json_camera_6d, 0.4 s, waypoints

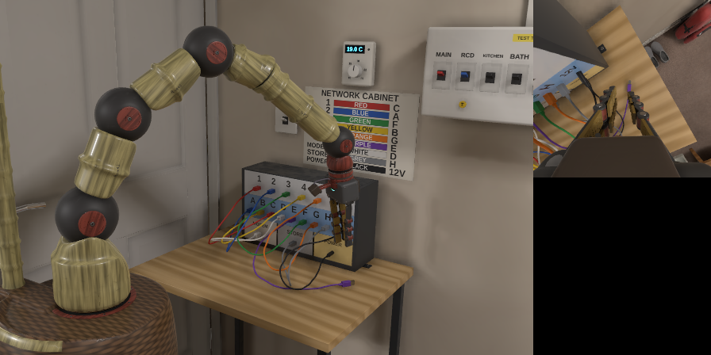R 214 163 1498, 11 91 39, 42 31 -85, 23. Camera 678, 1 -97 -25
{"arm": {"position": [0.214, 0.163, 1.498], "rotation": [0.898, -0.262, 0.353, 0.424, 0.311, -0.851], "gripper": 0.023}}

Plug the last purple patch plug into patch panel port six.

{"arm": {"position": [0.234, 0.261, 1.517], "rotation": [0.934, -0.246, 0.259, 0.332, 0.330, -0.884], "gripper": 0.023}}
